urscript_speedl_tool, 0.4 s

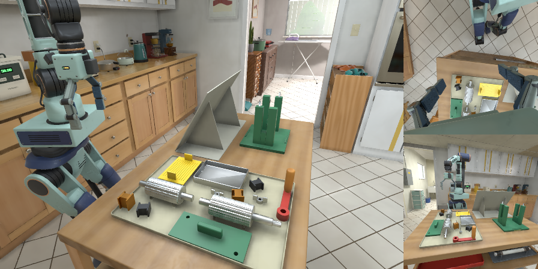R -331 246 624, 0 100 0, 4 0 100, 138. Base. Camera 487, -1 44 90, 100 3 0

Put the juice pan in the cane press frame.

speedl(in_tool([0.000, 0.000, 0.000, 0.00, 0.00, 0.00]), a=5)
rq_move(0)
set_base([0.085, 0.167, -0.279])
